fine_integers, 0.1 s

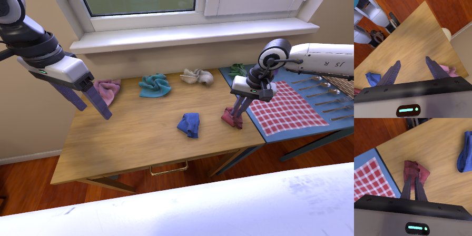R 428 -312 847, 1 0 -100, 47 88 0, 12. L 413 213 978, 0 0 -100, 47 88 0, 88. Base. Head -8 55. Camera 141 -10 1276, 57 -8 -82, -14 -99 0
42784,-31184,84710,7597,30409,-40,1159,41262,21272,97778,7609,30464,-15,8812,0,0,0,-1395,9612

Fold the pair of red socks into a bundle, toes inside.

42739,-31179,84984,7594,30430,-33,1166,41275,21231,97756,7611,30465,-13,8812,-2,4,1,-1395,9613
